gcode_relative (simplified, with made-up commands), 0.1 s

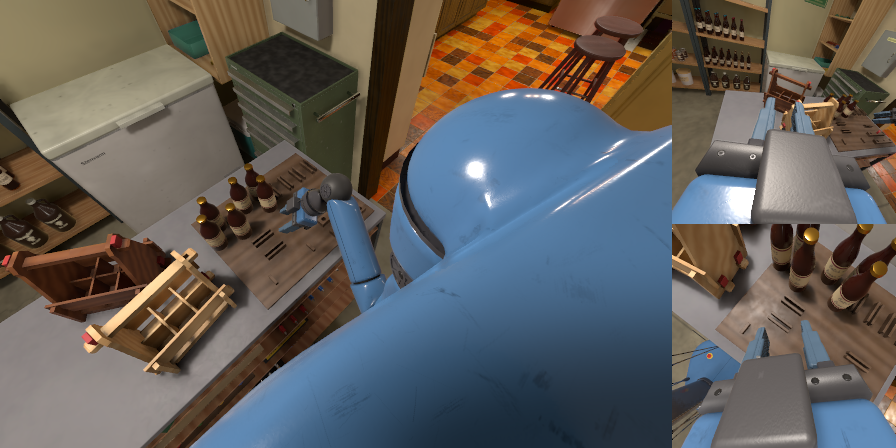R 485 -264 211, 54 38 -75, 70 -69 16, 47. L 270 403 445, 96 -24 -13, -24 -97 5, 26. Base. Camera 78 -50 878, 37 -39 -84, -72 -69 0

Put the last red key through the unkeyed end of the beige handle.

T1 G91 G1 X-4.0 Y-22.4 Z-8.9 A1.2 B-0.5 C-1.9 S47.3
